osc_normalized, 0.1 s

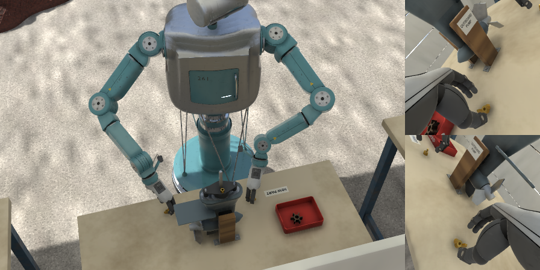R 535 -213 51, 0 0 -100, 77 63 0, 45, tips 15 17 124, 23 77 126, 6 77 125. L 496 132 50, 0 0 -100, -97 25 0, 44, tips 15 -17 125, 24 -77 125, 7 -77 125. Base. Camera 1617 -44 1711, -66 -1 -75, 3 100 -4

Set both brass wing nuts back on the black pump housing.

[-0.001, 0.001, -0.027, 0.000, 0.000, 0.043, 0.20, -0.001, 0.033, -0.003, 0.000, -0.037, 0.000, 0.000, -0.032, 0.000, -0.004, 0.004, -0.018, 0.000, 0.000, -0.042, 0.21, 0.000, -0.036, -0.003, -0.001, 0.033, 0.000, 0.000, 0.032, 0.000, 0.000, 0.000, 0.000]
